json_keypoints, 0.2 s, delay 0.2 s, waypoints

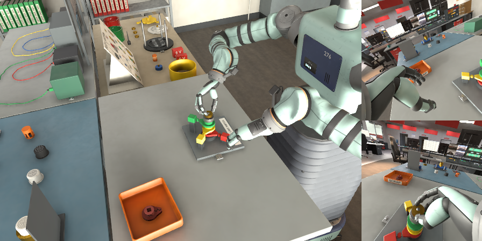R 472 -44 127, 3 57 -82, 100 -6 0, 14, tips 8 27 102, 24 52 105, -2 55 102. L 462 185 190, 3 -39 -92, -100 -9 0, 48, tips 13 -8 105, 20 -70 106, 5 -70 106. Base. Camera 736 682 754, -16 -74 -65, -96 27 -7
{"right": {"points": [468.2, -112.8, 225.3, 454.7, -43.3, 126.9, 488.6, -45.2, 126.8], "thumb": [7.7, 27.3, 102.1], "index": [24.0, 52.5, 104.9], "middle": [-1.5, 55.2, 102.4]}, "left": {"points": [457.9, 231.6, 300.9, 428.0, 181.7, 190.5, 496.2, 187.8, 190.5], "thumb": [12.8, -8.5, 104.7], "index": [20.3, -69.5, 105.8], "middle": [4.9, -69.6, 105.6]}, "base": [0.0, 0.0, 0.000]}

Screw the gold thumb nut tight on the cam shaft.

{"right": {"points": [471.4, -114.2, 223.1, 464.8, -45.3, 124.6, 484.8, -46.4, 124.5], "thumb": [13.6, 35.4, 99.4], "index": [21.5, 48.0, 103.4], "middle": [2.4, 51.6, 101.7]}, "left": {"points": [459.1, 230.9, 300.7, 428.8, 181.0, 190.3, 497.6, 187.8, 190.0], "thumb": [12.8, -8.7, 104.7], "index": [20.3, -69.7, 105.8], "middle": [4.9, -69.0, 105.6]}, "base": [0.2, 0.3, 0.000]}
